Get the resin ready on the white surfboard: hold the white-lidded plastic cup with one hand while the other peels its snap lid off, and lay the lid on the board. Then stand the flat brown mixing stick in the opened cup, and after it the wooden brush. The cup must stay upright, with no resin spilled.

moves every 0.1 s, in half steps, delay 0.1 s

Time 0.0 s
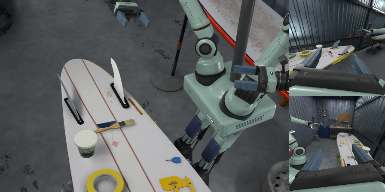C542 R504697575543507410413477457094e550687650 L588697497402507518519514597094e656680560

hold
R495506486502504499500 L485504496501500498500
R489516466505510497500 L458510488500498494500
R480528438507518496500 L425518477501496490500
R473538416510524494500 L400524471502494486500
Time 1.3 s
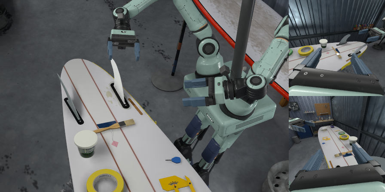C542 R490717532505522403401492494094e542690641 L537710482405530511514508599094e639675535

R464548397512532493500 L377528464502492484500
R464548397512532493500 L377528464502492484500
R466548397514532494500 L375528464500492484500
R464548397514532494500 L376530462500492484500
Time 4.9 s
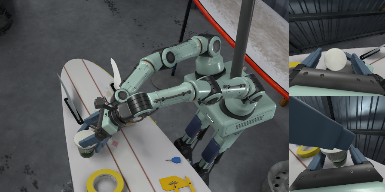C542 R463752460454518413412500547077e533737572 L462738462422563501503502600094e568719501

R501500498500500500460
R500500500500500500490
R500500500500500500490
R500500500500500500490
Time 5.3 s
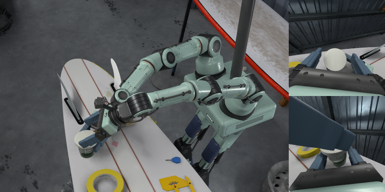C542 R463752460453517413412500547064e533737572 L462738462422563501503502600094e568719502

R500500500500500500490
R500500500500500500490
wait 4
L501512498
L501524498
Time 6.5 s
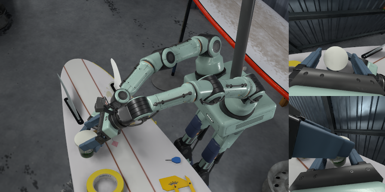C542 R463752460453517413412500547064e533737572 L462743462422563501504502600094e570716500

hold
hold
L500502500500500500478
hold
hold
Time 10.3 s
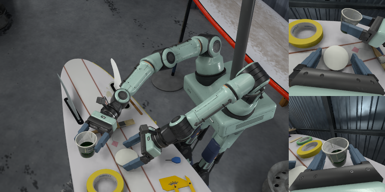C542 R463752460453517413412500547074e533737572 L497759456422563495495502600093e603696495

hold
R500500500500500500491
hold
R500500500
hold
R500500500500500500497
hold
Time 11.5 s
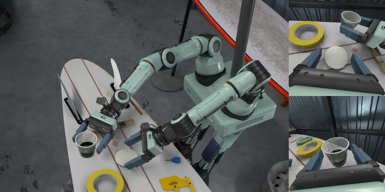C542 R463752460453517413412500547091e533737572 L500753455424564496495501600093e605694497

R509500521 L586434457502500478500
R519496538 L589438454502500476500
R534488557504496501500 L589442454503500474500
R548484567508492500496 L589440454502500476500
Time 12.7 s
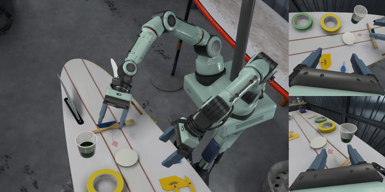C542 R485750485483550415402487513059e533704597 L528733441443582497495500600093e610690500

R549498549537468500500
R551496547537468500493
R551498549537468500500
R551498549535470499493
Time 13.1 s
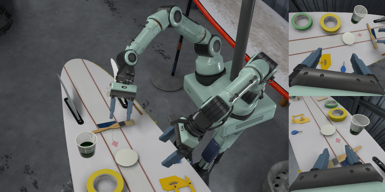C542 R493749493496566425401486493052e538699597 L528733441443582497495500600093e610690500

R549498549535470499500
R549496549535468499493
R549496549537468500500
R548496551537468500495
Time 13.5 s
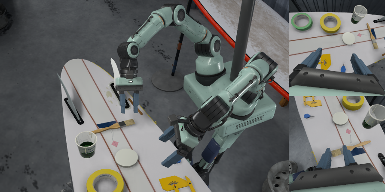C542 R501748502509581441405490472038e541697596 L528733441443582497495500600093e610690500

R546496550535470501500
R545496548533472501497
R536496541527476499500
R529496531523480500500
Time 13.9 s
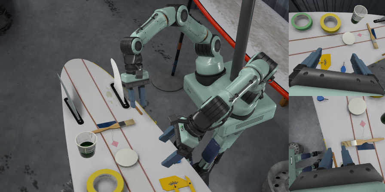C542 R509748510516591461411496455030e543696594 L528733441443582497495500600093e610690500

R518498519515488500500
R510500509
hold
R502500501
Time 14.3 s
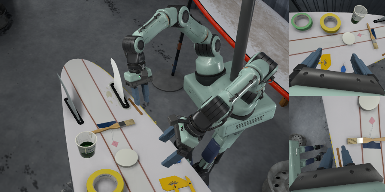C542 R511747513518593468413499450030e544696593 L528733441443582497495500600093e610690500

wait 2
R502512499500498500500
R505532497
R505548495
R505552495500498500500
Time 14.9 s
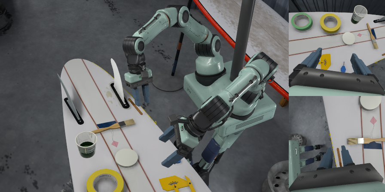C542 R512750513518593468414499449030e544696593 L528733441443582497495500600093e610690500

R505548497
R503544497
R502538499
R501534498
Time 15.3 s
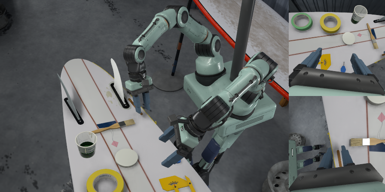C542 R513760512519593468414499448030e543697593 L528733441443582497495500600093e610690500

R500524500
R500514500
R500506500
hold
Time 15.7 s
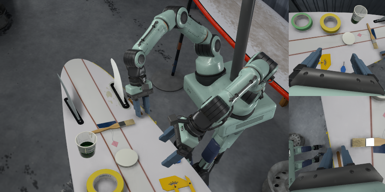C542 R513762512518593467414499448030e542697593 L528733441443582497495500600093e610690500

R500506500502500499470
hold
hold
R499506498500500500500
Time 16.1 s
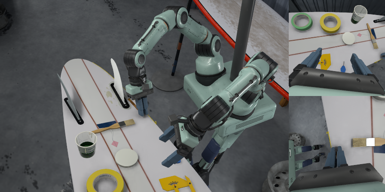C542 R513762512519593468414500448009e542698593 L528733441443582497495500600093e610690500

hold
R498494501
R495472503
R495456505
R496448505 L500500500
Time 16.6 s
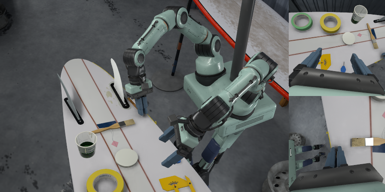C542 R512758512519593468414500448009e543697593 L528734441443582497495500600093e610690500

R498462506
hold
hold
R500498500
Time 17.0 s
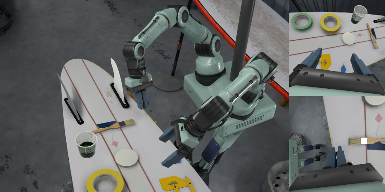C542 R512754513519593468414500448009e543697593 L528734441443582497495500600093e610690500

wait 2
R495490495494504500500
R489476487485508500500
R483456479477514502500
R476442473468520502500
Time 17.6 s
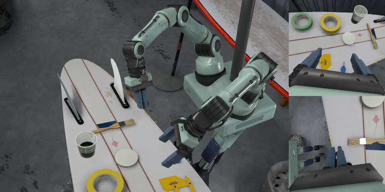C542 R511750511517590461412496452009e543695595 L528734441443582497495500600093e610690500

R474432468464524503500
R470428465460524502500
R471430463460524503500
R467436462460524503500
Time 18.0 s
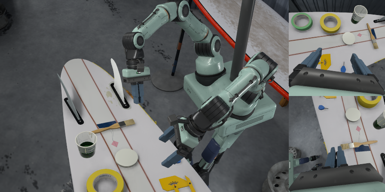C542 R506738505509579440407486467009e544692601 L528734441443582497495500600093e610690500

R465442461460526503500
R462450458460524502500
R460454456460524502500
R458458455462524502500
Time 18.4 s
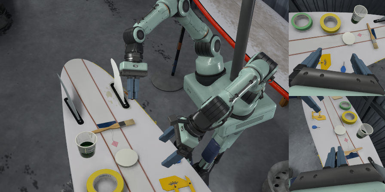C542 R500729499499565424404479483009e544691605 L528734441443582497495500600093e610690500

R456462455462526502500
R457466453462524504500
R455470452460524503500
R455472452460524503500
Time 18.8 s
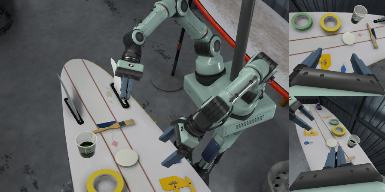C542 R492722489485543411403476505009e541693604 L528734441443582497495500600093e610690500

R453474452460524502500
R453478452460524502500
R453480452460526502500
R451480453460526503500
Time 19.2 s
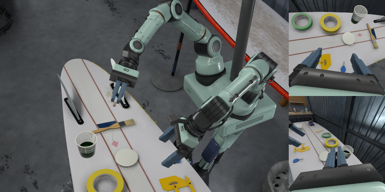C542 R485719481473523407405479522009e534701603 L528734441443582497495500600093e610690500

R450478455460526503500
R448478457460524503500e444604462
R450478457460524502500e460608448
R450478455460524503500e477608433
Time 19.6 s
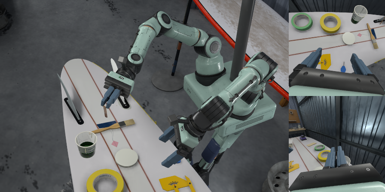C542 R476715473459501409410485541009e524717596 L528734441443582497495500600093e610690500

R454480456460524502500e493608421
R455480461462524504500
R463486467468520502500
R472492474477516502500
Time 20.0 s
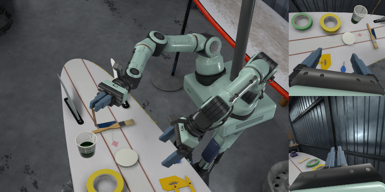C542 R467711465445478419418497557009e525734583 L528734441443582497495500600093e610690500

R486496482485510502500
hold
hold
hold
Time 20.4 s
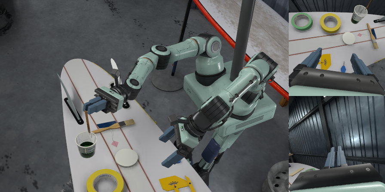C542 R465711463441473424421500561009e529739576 L528734441443582497495500600093e610690500

R501504498
R498526493502498499500
R494550490505498497500
R491572487505500495500
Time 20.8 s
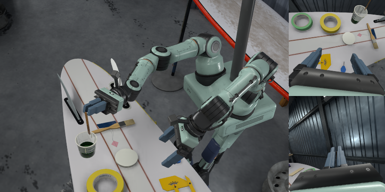C542 R465716462442475423420500560009e529740576 L528734441443582497495500600093e610690500

R487578486505500495500
R490574485508500494500
R493562488508500494500
R496550493508500494500
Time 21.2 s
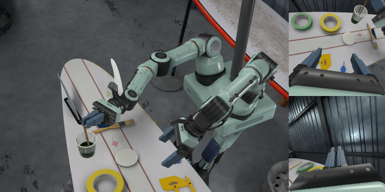C542 R463727460441479422420500560009e530746573 L528734441443582497495500600093e610690500

R495542495505500495500
R497526497
R499514498502500499518
hold
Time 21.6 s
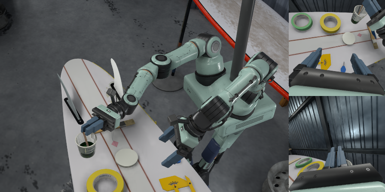C542 R463733459441483421420500560027e530748573 L528734441443582497495500600093e610690500

hold
hold
hold
hold
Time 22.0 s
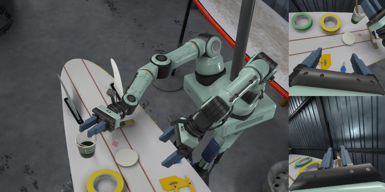C542 R463733459441483421420500560027e530748573 L528734441443582497495500600093e610690500

hold
R514486518
R529476539 L497500503500500500495
R543472564507496496500 L481504518501498498500
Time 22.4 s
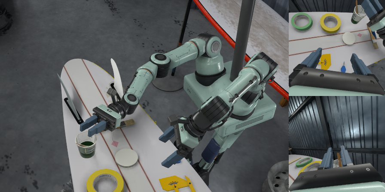C542 R465731462440483422420500560027e526746578 L528734441443582497495500600088e610690500

R552482574517492492500 L461508537501496496493
R553492581528486489500 L437516557500494494500
R552504583535482485500 L421520570500492494492
R550508584538480481500 L412522580500490492500
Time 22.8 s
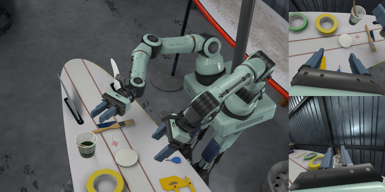C542 R474729477447500415416497553027e517731598 L517736451446584495491500600073e606689502

R551510585538480481500 L409522581500488492492
R551510585540480482500 L409522583500488492500
R553510581538480481500 L412522578500490492493
R540506565531484484500 L429516561500492494500
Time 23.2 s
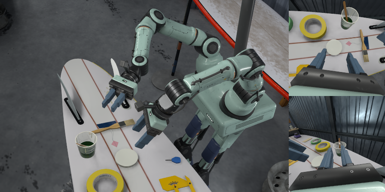C542 R483731492458525413409495542027e524708614 L501740465451587492484500599058e597690505

R527500547520490489500 L453512543499494496500
R521508529515492492500e571428490 L470508527499496498500e478510504
R519508522514494494500 L473506524
R516500523512494495500 L473506522501496498500
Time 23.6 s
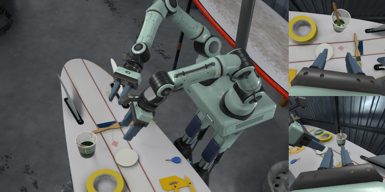C542 R487732497464536414407495536027e537694614 L495742470453588490482501598058e591692507

R511492528509496496500 L475504522
R509494536510496494500 L472508528501496498492
R520502549517492490500 L453512541499496496500e453512527
R532504565526488488500 L435518557500492494490e426518552
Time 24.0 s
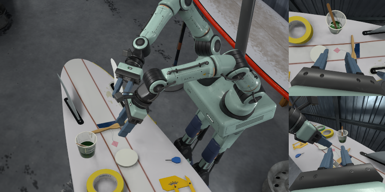C542 R489731502468541414406496533027e550685611 L490743474454588489479501598050e586694509

R541506578533484486500 L423520568500490492500e407526574
R540508581535484485500 L423516570500490494497e404536584
R534508572531488486500 L436512559500492494500e418540571
R526508555524490488500 L450510544e438538553
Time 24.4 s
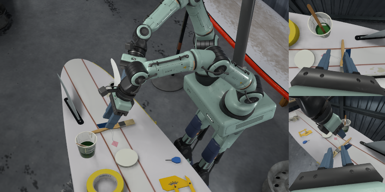C542 R497732517481560423403499523027e559680614 L476746487460591487474502596041e570700521

R516506531516494494500 L472504526499498498500
L487504511
R501502502
hold
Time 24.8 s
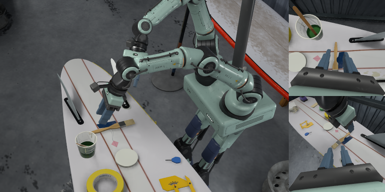C542 R499732519484565425402500521027e560679615 L473747489460591486473503596041e565703525

hold
hold
L498518499
L496536499
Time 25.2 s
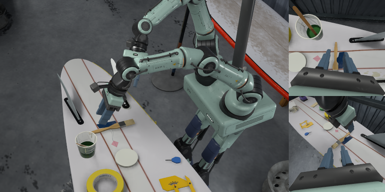C542 R499732519484565425402500521027e560679615 L473748489460591486473503596041e565703525

R500500500 L496550499
L497550497
L497544497
L497540497
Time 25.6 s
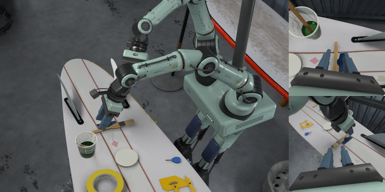C542 R499732519484565425402500521027e560679615 L473756488460591486473503596041e565703525

L498534499
L498530499
hold
hold
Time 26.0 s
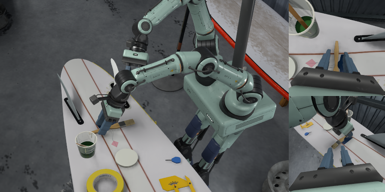C542 R499732519484565425402500521027e560679615 L472761488460591486473503596041e565704525

L500502500
L500502500500500500460
hold
hold
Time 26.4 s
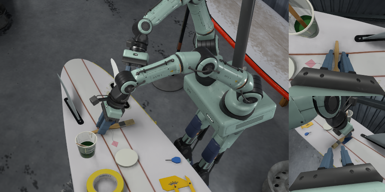C542 R499732519484565425402500521027e560679615 L472761488460591486473503596018e565704525

hold
L500498500
L502482501
L506464502
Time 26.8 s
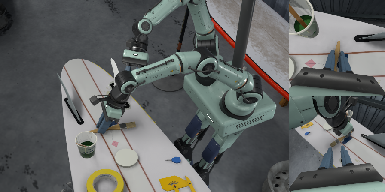C542 R499732519484565425402500521027e560679615 L472761488460591486473503596018e565704525

L507452504
L507456504
L506472502
hold
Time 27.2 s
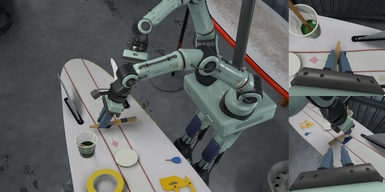C542 R499732519484565425402500521027e560679615 L474753489460591486473503596018e566702525

hold
hold
L496486493499502510500
L490472485499506520500
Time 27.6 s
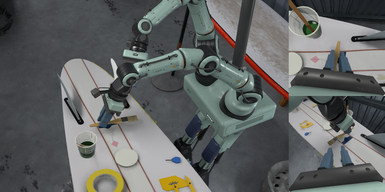C542 R499732519484565425402500521027e560679615 L473752488458590486474502596018e567702525

L485454477500510531500
L483444472500512537500
L482438468501514542500
L480436468500514544500
